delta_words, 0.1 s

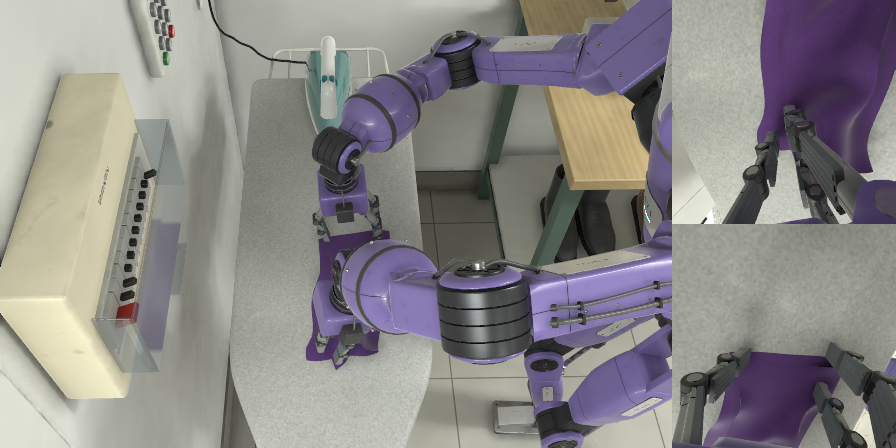R 18 1174 841, 10 100 0, 99 -10 7, 91. L -23 1168 590, -21 98 0, 95 20 23, 14. Camera 2072, -1 81 59, 100 1 0

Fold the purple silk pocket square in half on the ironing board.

R down 1 tipaway 0 close 1 L left 12 down 1 away 2 tipaway 1 tipleft 2
